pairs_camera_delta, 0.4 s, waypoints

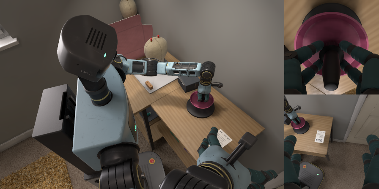R 205 138 378, 66 0 75, 63 54 -55, 112, tips 19 -66 131, 19 66 131, -19 66 131, -19 -66 131. L 355 18 1011, 14 62 77, -18 78 -60, 24, tips 19 20 130, 19 -20 131, -19 -20 130, -19 19 131. Base. Camera 934, -14 -63 -77

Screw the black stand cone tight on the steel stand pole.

R: position x=+0 y=+0 z=+0 | L: position x=+0 y=+0 z=+0 rotation rx=+8.1 ry=+35.2 rz=+43.1 grip=-15 thumb thumb_x=+0 thumb_y=-4 thumb_z=-1 index index_x=+0 index_y=+6 index_z=-2 middle middle_x=+0 middle_y=+7 middle_z=-2 ring ring_x=+0 ring_y=-6 ring_z=-2 | base forward=+0 left=+0 turn_left=+0.0
